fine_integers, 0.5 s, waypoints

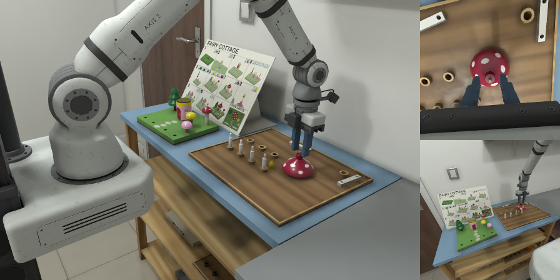R 606 -138 881, 0 0 -100, -16 -99 0, 34. Base. Camera -125 -709 1342, 53 73 -44, 81 -58 1
60615,-13769,88083,31274,-2478,36,3374,0,0,0

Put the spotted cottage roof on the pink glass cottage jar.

60564,-13746,86399,31270,-2476,67,3379,17,1,0
